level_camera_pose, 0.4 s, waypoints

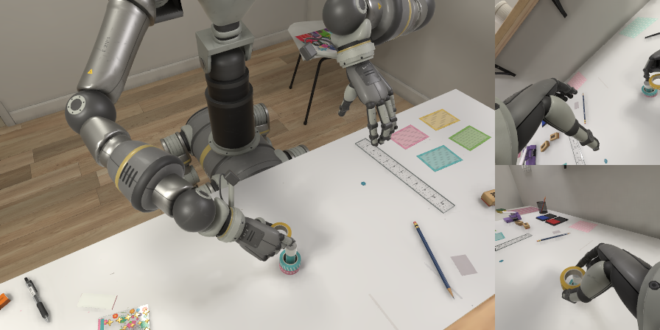R 33 607 399, 42 76 49, 76 1 -66, 28, tips 13 9 105, 12 62 105, 5 37 55, -8 35 50, -18 34 45. L 186 428 517, 0 100 0, -47 0 88, 81, tips 13 10 103, 18 -89 104, 3 -90 105, -11 -90 102, -24 -88 86. Camera 711, -4 71 70, 100 6 0
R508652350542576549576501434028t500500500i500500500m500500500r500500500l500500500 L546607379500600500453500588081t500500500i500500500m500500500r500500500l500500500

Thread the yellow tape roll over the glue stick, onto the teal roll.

R513652346542577549575500434012t500506500i501495500
